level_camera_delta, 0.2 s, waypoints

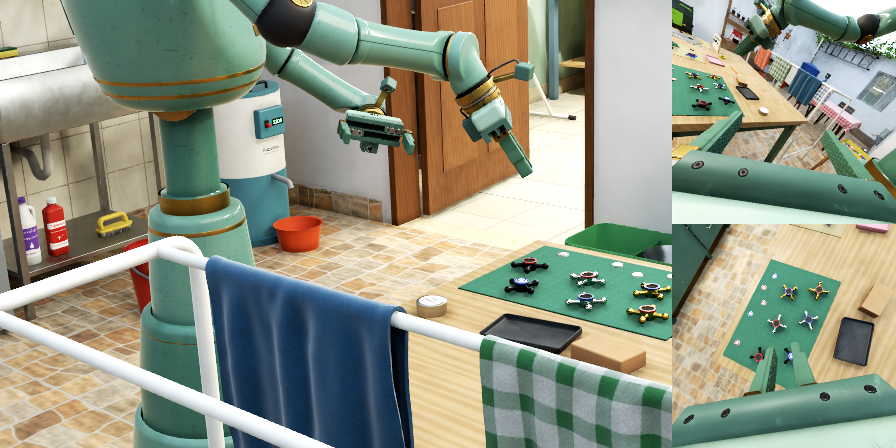R 269 463 1728, 50 86 -7, -13 0 -99, 21. L 48 483 2039, 8 7 -99, -96 -25 -10, 110. Camera 677, -2 30 95, 100 6 0

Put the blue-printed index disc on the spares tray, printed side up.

R500524500500500500500 L500523500500500500500
